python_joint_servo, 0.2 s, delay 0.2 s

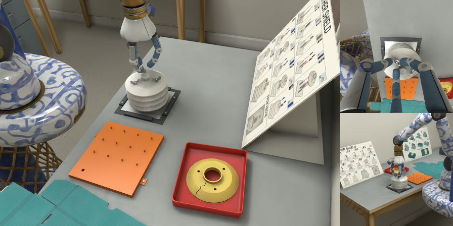R joints -51 13 -24 121 7 47 53, 384 176 115, 1 0 -100, 86 -50 1, 21, tips 0 -18 146, 16 9 146, -17 9 147. Torso joints 526. Base. Camera 729 -473 614, -28 67 -69, 94 34 -6
arm.servo_j([-0.884, 0.224, -0.425, 2.110, 0.119, 0.825, 0.917])
arm.gripper.move(0.021)
arm.move_thumb(0.000, -0.018, 0.146)
arm.move_index(0.016, 0.009, 0.146)
arm.move_middle(-0.017, 0.009, 0.147)
torso.move(0.526)
base.move(0.000, 0.000, 0.000)

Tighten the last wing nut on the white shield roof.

arm.servo_j([-0.748, 0.217, -0.273, 2.102, 0.071, 0.827, 0.073])
arm.move_thumb(0.000, -0.019, 0.146)
arm.move_middle(-0.016, 0.009, 0.147)
